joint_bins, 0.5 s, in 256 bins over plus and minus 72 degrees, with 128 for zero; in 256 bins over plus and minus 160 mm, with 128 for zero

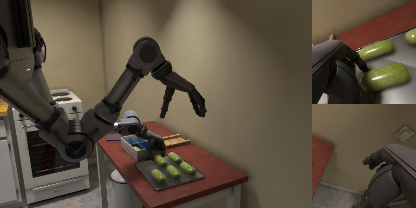R joints 30 -15 114 164 107 172, 549 -84 337, 0 -1 -100, 100 1 0, 96, tips 15 -12 123, 26 105 124, 5 106 125, -16 106 122, -40 102 103. L joints 7 0 85 -8 -54 31, 537 279 28, 8 -18 -98, -91 -42 1, 19, tips 13 -21 124, 22 -68 125, 5 -43 70, -11 -40 62, -27 -38 57. Torso joints 676. Base. Camera 336 -833 553, 17 96 -23, 98 -18 -2

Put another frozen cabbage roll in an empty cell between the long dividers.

128 128 128 128 128 128 255 128 128 128 128 128 128 128 128 128 128 128 128 128 128 128 129 130 144 111 105 119 11 129 127 128 128 129 128 128 128 125 128 127 125 128 128 125 128 128 128 128
